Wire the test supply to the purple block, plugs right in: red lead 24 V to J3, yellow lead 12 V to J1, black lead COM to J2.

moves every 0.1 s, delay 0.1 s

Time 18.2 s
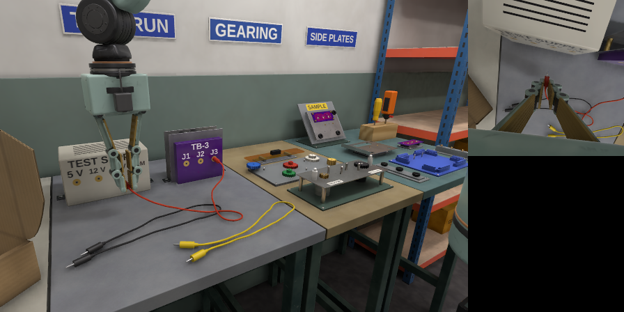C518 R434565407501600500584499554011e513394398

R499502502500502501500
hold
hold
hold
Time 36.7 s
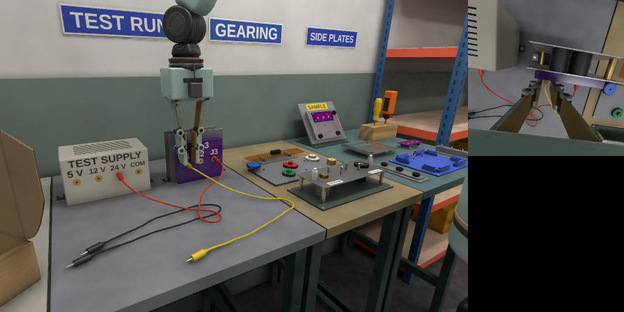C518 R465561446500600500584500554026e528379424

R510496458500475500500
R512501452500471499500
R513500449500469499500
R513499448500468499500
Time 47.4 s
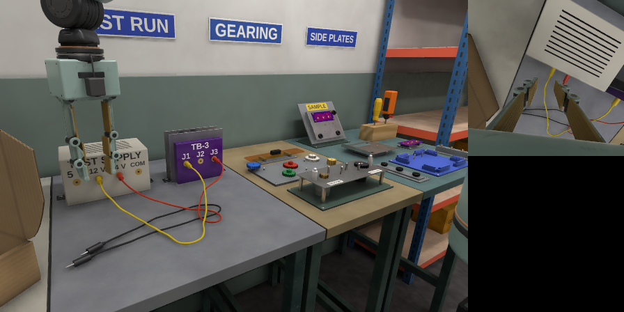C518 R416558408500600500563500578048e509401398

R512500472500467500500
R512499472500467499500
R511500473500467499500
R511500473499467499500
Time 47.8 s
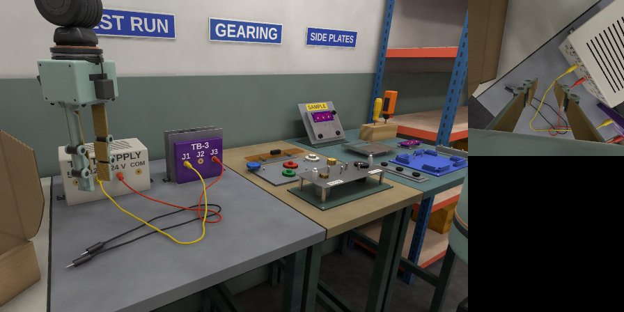C518 R421558396499600501518499598048e511396390

R511500473499468499500
R511500472500468499500
R511504473500467499500
R511509475499467499500
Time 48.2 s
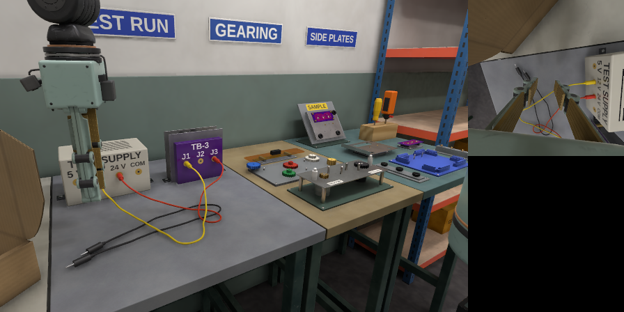C518 R425558385500600501469499595048e512393383

R509516478499469499500
R508520480499472500500
R506520485499478500500
R504515490500485500500
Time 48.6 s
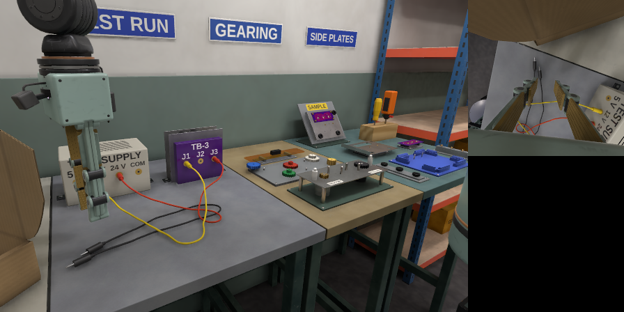C518 R429564374500600500430500571048e511395377

R502508495500491500500
R502504497499495500500
hold
R500501500
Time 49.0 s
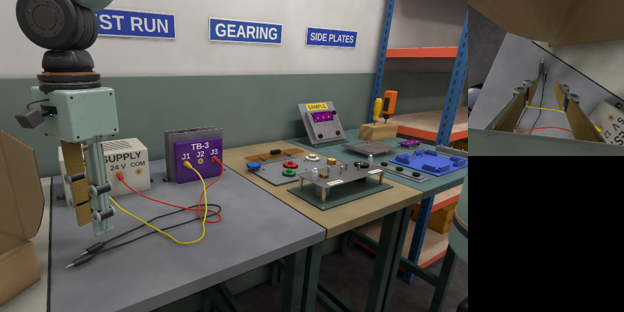C518 R430569371500600500419500558048e510397375

hold
hold
R501507499500500500470
R503515499
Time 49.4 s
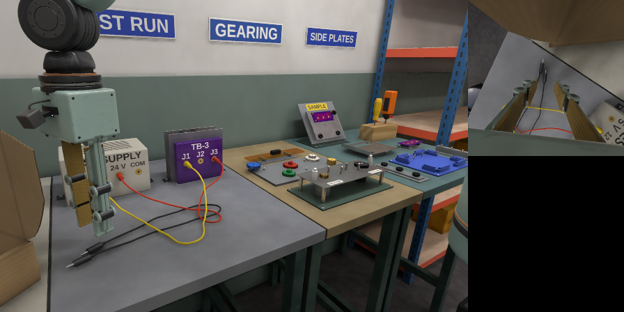C518 R430569371500600500419500558048e510398375

R503522499
R501522499
R501517499
R500511500
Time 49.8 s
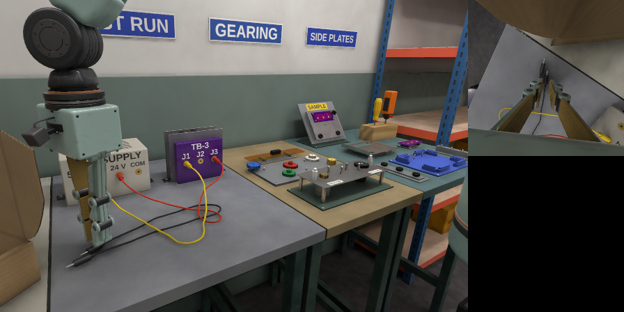C518 R431576371500600500419500558018e507403374

R500503500
hold
hold
R500501500500500500482
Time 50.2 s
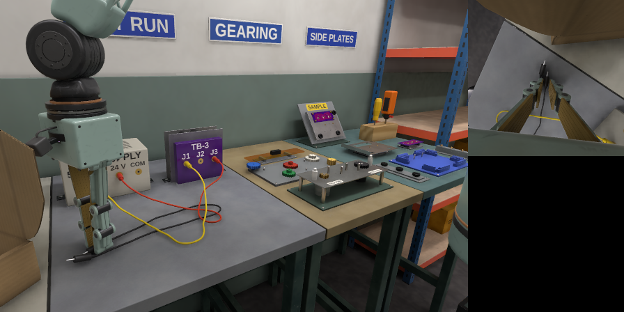C518 R431579371500600500419500558018e507404374

hold
hold
hold
hold
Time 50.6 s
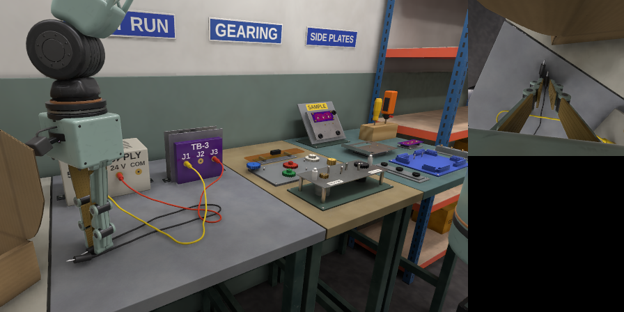C518 R431579371500600499419501558018e507404374

hold
hold
hold
hold
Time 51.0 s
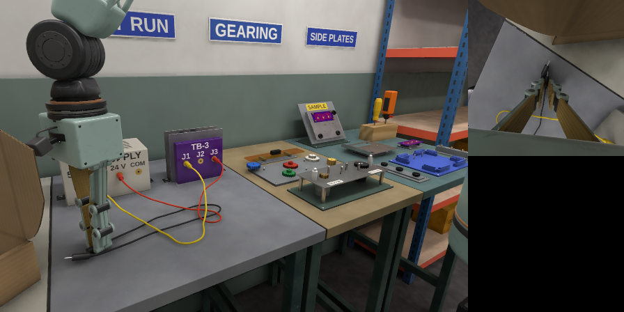C518 R431579371500600499419501558011e507404374

hold
R500493502501503500500
R502484504501508500500
R505469506500514500500
R508460510500520500500
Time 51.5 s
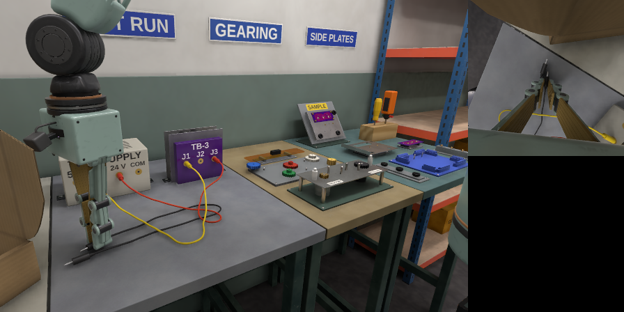C518 R431576372500600500422500562011e508402375

R513458517500525499500
R519466524500529499500
R525480532500531498500
R530491538500532498500
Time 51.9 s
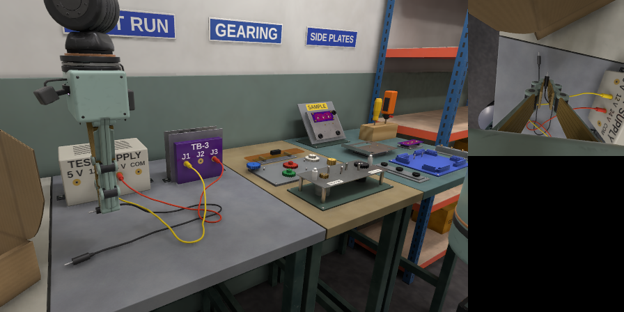C518 R437560378498600500449499586011e516387379

R532499541500532498500
R533500542500532499500
R534500542500531499500
R534500542501531498500
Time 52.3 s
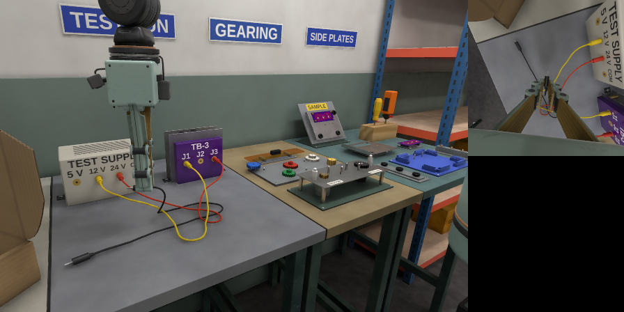C518 R451558394498600499495501600011e522378390

R533500541501532498500
R533500541501532498500
R533500541501531498500
R532500541501531498500
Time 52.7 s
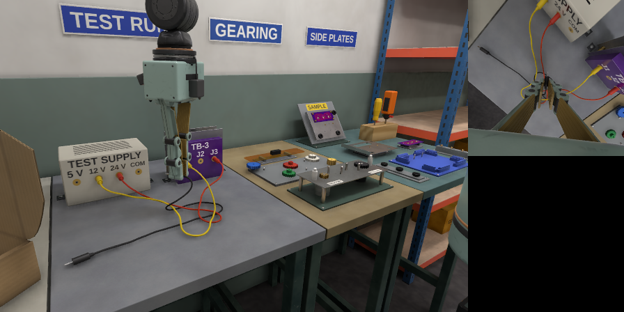C518 R466558412499600499541501591011e528373402

R529504540501530498500
R526509538501527499500
R519512532501520499500
R512513524501514499500
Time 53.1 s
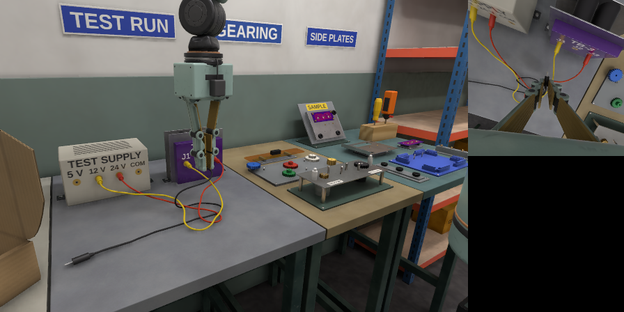C518 R479560428499600499576501565011e532370414

R507512516501509499500
R504510511501506499500
R502506507501503500500
R501503504501502500500
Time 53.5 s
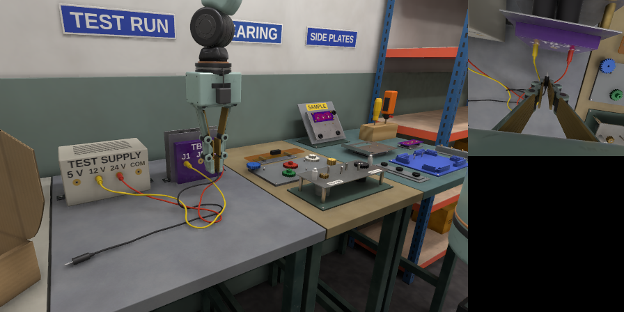C518 R483565436500600499586500551011e532374421

hold
hold
hold
R497500504
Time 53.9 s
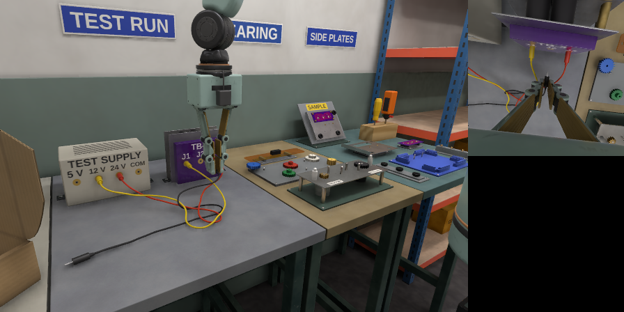C518 R484566437500600500587500550011e531374421

R494500510
R490500516
R487500519
R488500519
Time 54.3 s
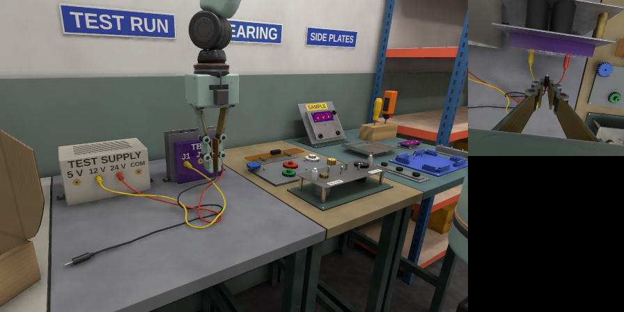C518 R481565441500600500587500550011e531375424

R489500518
R492500514
R494500510
R494500508
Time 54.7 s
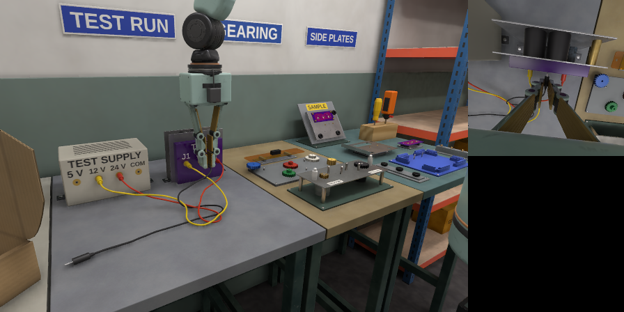C518 R477565449501600499587500550011e531378428

R494499508
R494500510
R493500512
R493500511
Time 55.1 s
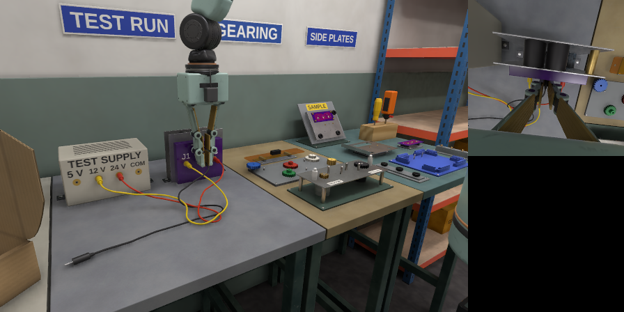C518 R475565452501600499587500550011e530379430

R495500508
R498500504
R500500500
R501500498
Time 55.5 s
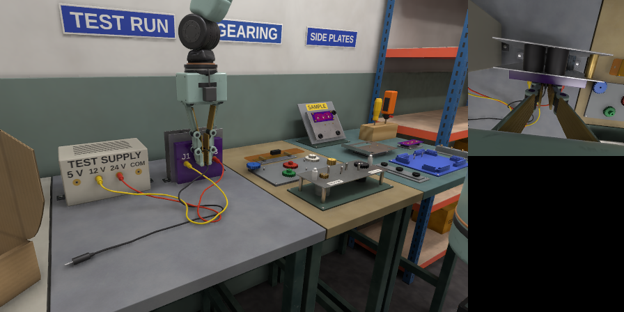C518 R475565453501600499587500550011e530380431

hold
R502499499
hold
hold
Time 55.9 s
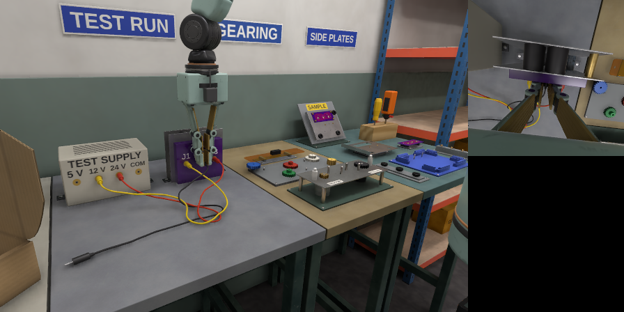C518 R475566453500600500587500550011e530379430

R498499506
R495499510
R497499506
R500500501502500502512
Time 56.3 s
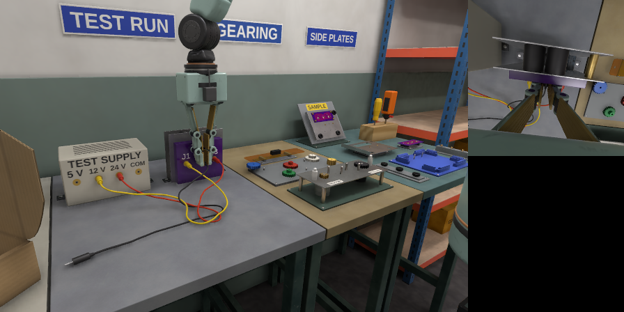C518 R475565453502600498586499550011e530380431

R500500500
hold
hold
R500499499
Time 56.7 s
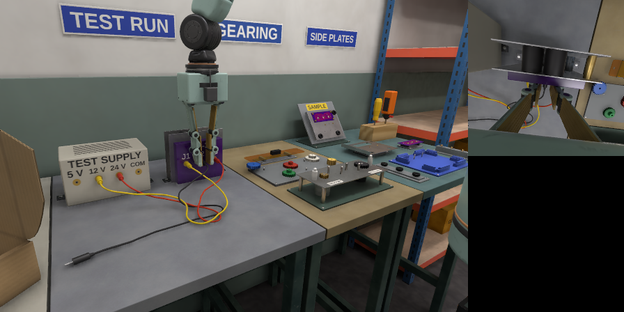C518 R475565454500600499587500550023e531380431

R501492498
R501485496501498500525
R497481490500494500500
R493483482500489500500
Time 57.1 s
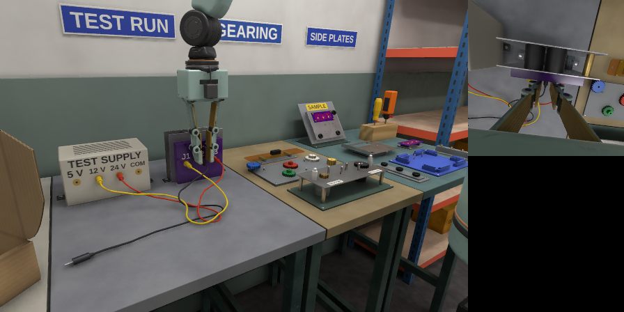C518 R475562452500600500586500551025e532377429

R487490470499483501500
R481496458499478501500
R477500452499475501500
R476500450498474501500
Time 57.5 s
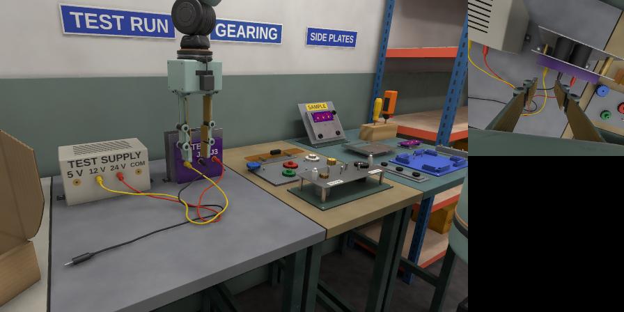C518 R469557441499600499571501570048e531374421

R476500450497473501500
R476501450497473501500
R476501450497473501500
R476500450497473501500
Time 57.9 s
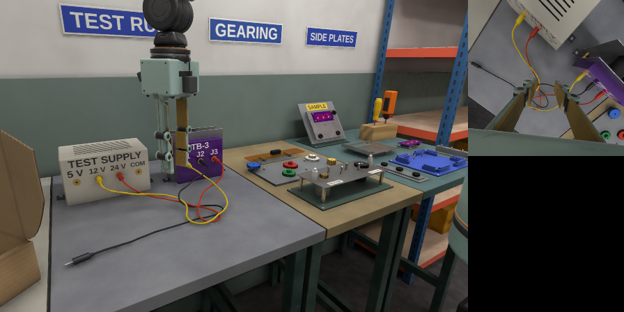C518 R458557419499600497539503592048e526377408

R476500450497473501500
R476500450496474501500
R476501450496474501500
R476501450497473500500
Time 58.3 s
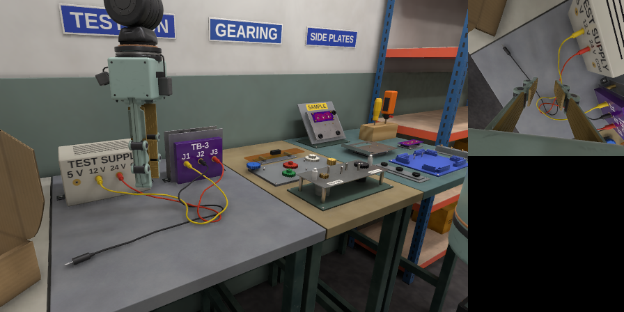C518 R447557398501600494499506600048e520381395

R476501450497473500500
R476504452497474500500
R479513457497476501500
R483522463497478501500
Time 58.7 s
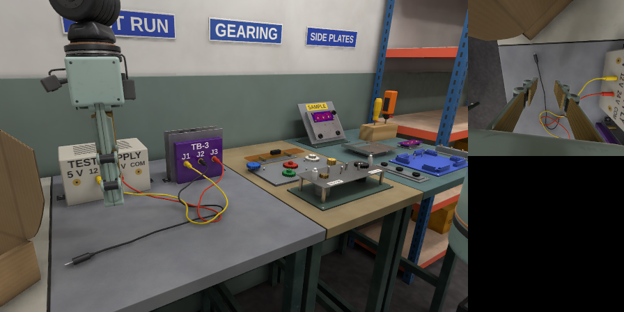C518 R436558378505600493460509591048e514389383

R488524475498484501500
R492520485499490501500
R496513493499494501500
R498507497
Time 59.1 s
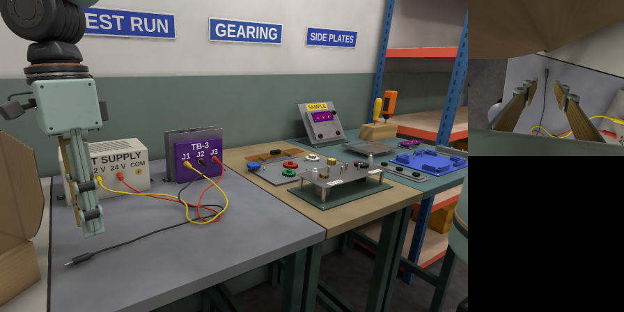C518 R430567366508599493438510578048e508401375

hold
R500501500499500501500
hold
hold
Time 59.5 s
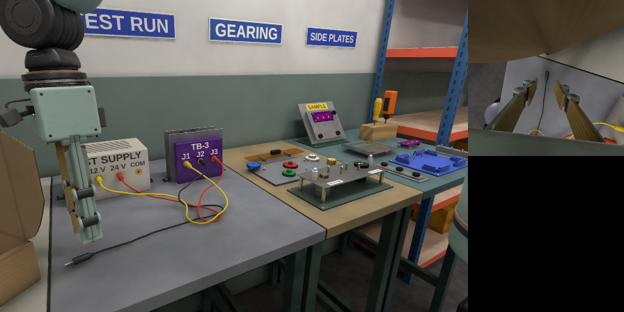C518 R429568365507599492437511577048e508402375

R499507498500499501474
R497516497501497501500
R497524496501497501500
R499524497501498501500
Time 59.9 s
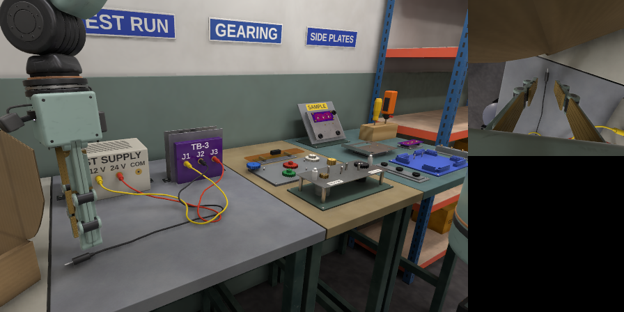C518 R429572364507600493435510575044e507404374

R500517498
R500510499
R500503500
R500501500
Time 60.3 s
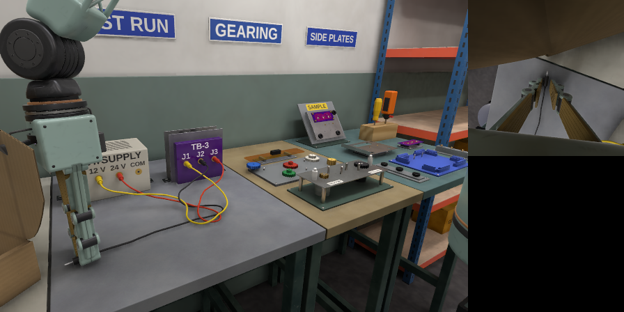C518 R429579363507600494433509574022e504410373

hold
R500501500500500500478
hold
hold
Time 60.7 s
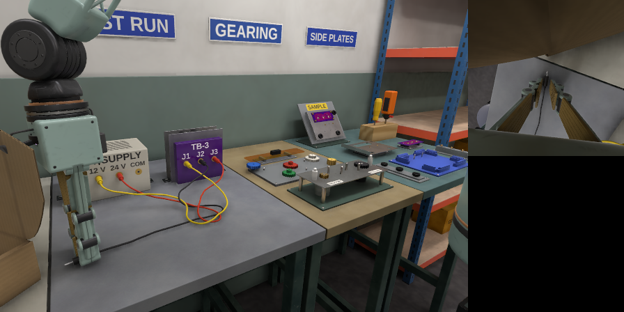C518 R429580364506600494433509574022e504409373

hold
hold
hold
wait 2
R501494501501504500500
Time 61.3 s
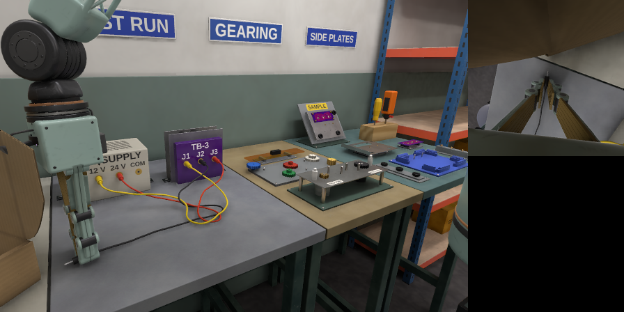C518 R429580364506600494433509574011e504410373

R501485503501509501500
R502472506502517502500
R502463510503523502500
R504461514504527501500
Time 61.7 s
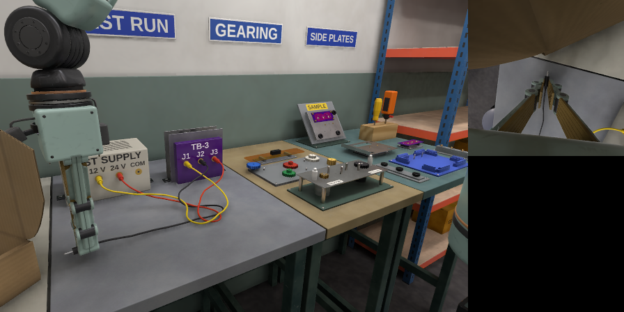C518 R429574365503600495444506583011e507403373

R505466519505529501500
R507478524504531500500
R509487529502531499500
R510495534501530499500
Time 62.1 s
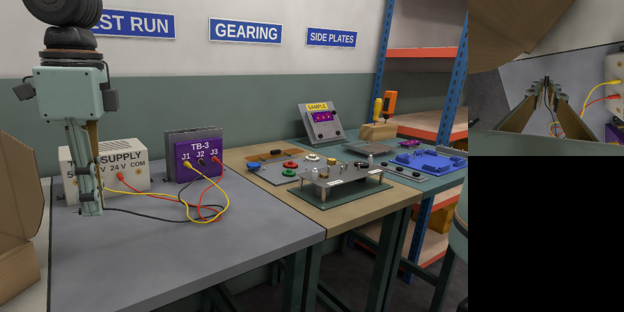C518 R432560372499600499484500599011e514390376

R512499535500530499500
R511501536500531499500
R511500536500531499500
R511499536501530499500
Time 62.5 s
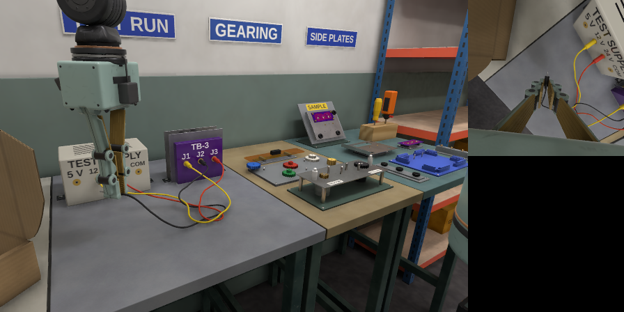C518 R436558385499600500524501597011e516386385

R511501535501530499500
R510506535501528499500
R507510533501525500500
R504512528501521500500
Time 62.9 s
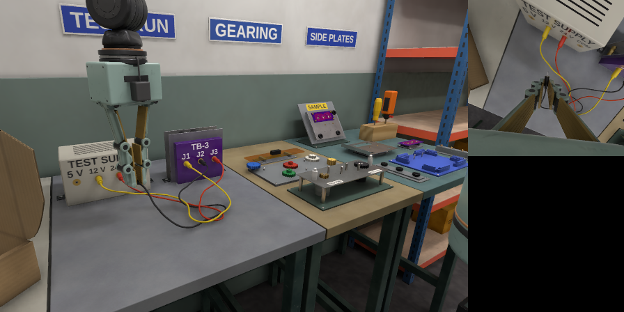C518 R442559402500600499568500573011e518385395

R502513522501516500500
R501511516501510500500
R501508511501507500500
R501504506501504500500
